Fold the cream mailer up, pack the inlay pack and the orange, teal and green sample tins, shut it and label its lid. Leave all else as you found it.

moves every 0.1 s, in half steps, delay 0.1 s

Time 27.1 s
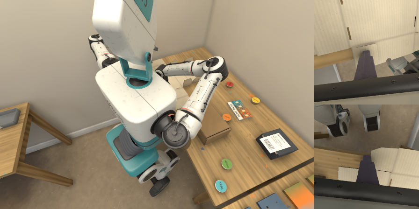C552 R499698403502600494464506593000e552597367 L475696467512594469533466412000e396618467

R495486523508500504500
R492472521509500503500
R490456528512500505500
R488448535
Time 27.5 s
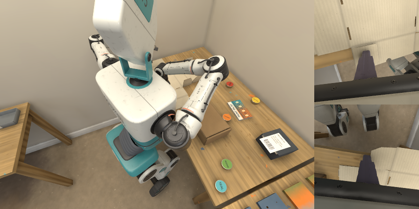C552 R499693405502600497464504593000e552595366 L475696468512594469533467412000e396618467

R484446547510500505500
R478452562512500505500
R472472576519502506500e480492511
R471496581524502509500e485502511
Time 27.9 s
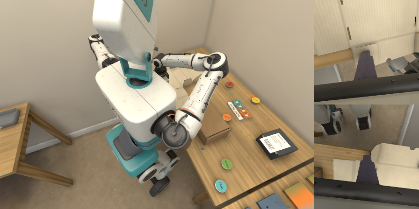C552 R494683416498600504464495593000e550592367 L476696467513594469533467412000e397618467

R473516574529500512500e494512508
R477534564529500512500
R481548550526500510500
R487554538524500509500
